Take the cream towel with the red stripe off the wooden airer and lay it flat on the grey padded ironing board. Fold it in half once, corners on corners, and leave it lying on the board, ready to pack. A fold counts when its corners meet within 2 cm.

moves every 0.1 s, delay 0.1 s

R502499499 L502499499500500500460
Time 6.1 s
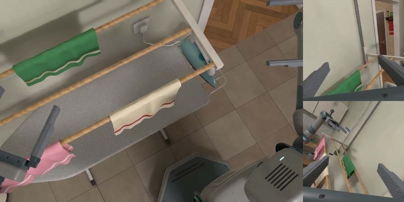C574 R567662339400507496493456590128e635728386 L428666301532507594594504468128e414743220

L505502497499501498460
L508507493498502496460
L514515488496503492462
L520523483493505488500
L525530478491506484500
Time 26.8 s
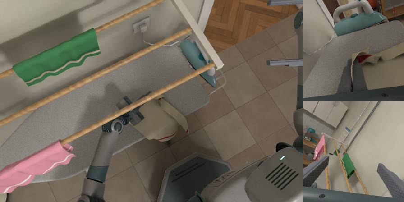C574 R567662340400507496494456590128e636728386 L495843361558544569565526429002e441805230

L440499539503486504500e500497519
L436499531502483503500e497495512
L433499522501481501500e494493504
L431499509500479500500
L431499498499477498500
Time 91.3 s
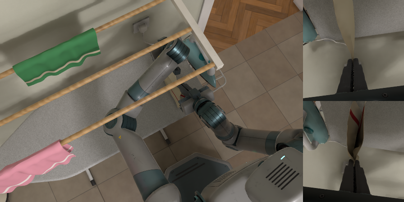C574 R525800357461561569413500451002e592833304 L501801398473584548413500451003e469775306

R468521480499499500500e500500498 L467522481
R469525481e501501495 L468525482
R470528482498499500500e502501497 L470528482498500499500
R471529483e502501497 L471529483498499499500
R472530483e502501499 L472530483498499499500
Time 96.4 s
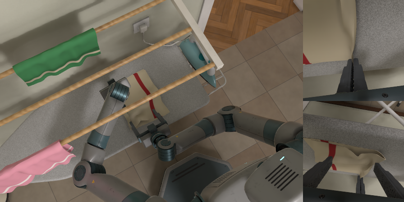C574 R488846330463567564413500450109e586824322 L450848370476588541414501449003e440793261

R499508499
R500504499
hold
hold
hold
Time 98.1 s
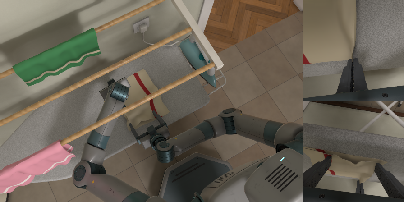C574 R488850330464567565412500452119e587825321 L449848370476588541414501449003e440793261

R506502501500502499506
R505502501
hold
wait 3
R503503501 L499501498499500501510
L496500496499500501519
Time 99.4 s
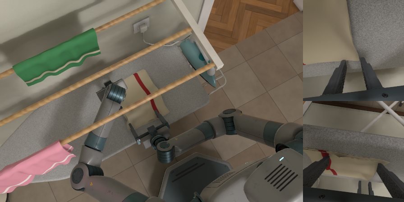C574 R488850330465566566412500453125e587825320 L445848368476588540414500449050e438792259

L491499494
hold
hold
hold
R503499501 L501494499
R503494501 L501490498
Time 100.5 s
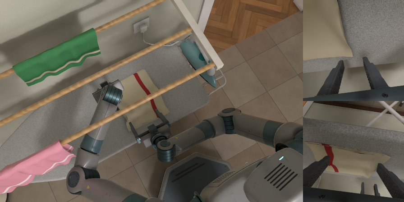C574 R489845330465567566412500453125e586824321 L443842365475588541414500449050e436790256

L501499500
hold
L502499500501500500500
hold
R504495500500500501500 L502495498501500501530
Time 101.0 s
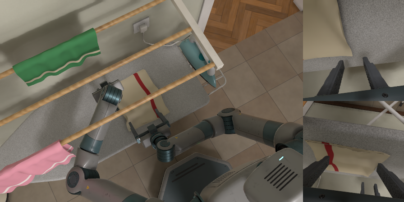C574 R489845330466567566412501453125e585824321 L443841365475588541414500449050e436790256

R509489501 L503489495502500502500e496496497
R516480503501500501500 L506480491504500503500e493494492
R523471504502500501500 L508472487506500503500
R530465505503501502500 L511467483507500504500
R535464507504501502500e518506501 L513466479508500505500
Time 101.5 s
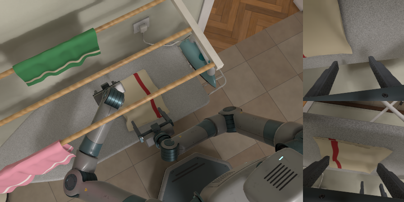C574 R494838331465566566412500453125e588824324 L444835362473584546414500449080e433788251

R539468508504501502500e525514491 L514469477508500505500
R544473509504500501500e531519482 L515473475508500505500
R546476509504500501500e534520479 L515477474508500505500
R546478509504501502500e534519476 L516480474507500505500
R540481508e530517475 L514482477507500504500
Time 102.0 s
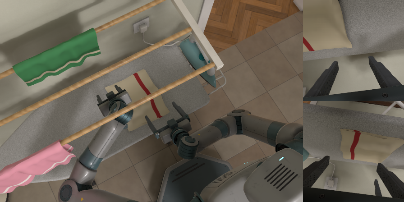C574 R510826334463562569412500453125e598829320 L449823353467577555414500449080e430787244

R533485507503501501500e524514475 L511485481505500503500
R522490505e516509480 L508490487503500502500
R512494502e508505488
Re502502496
R502499500
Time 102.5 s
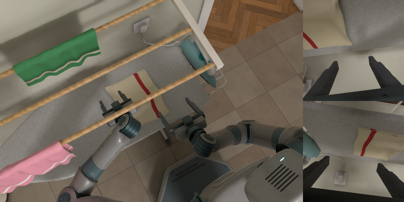C574 R522820337462560571412500453125e608835311 L454818345464571561414500449080e429788238

hold
hold
hold
hold
hold
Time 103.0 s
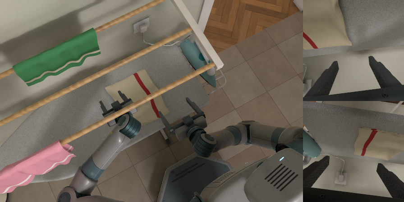C574 R522820337463559571412500453125e608835310 L454818345464571560414500449080e429788238

hold
hold
hold
hold
hold
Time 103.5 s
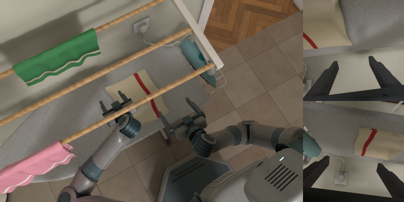C574 R522820337463559571412500453125e608835311 L454818345464571560414500449080e429788238

done
